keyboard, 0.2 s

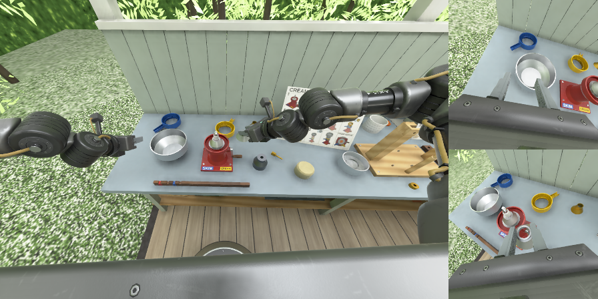R 83 422 434, -50 64 58, 76 0 65, 29. L -365 441 402, -1 64 77, 100 0 1, 50. Base. Camera 1450, 0 78 62, 100 0 0

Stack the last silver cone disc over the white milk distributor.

R> x29 B 0 0 4.9
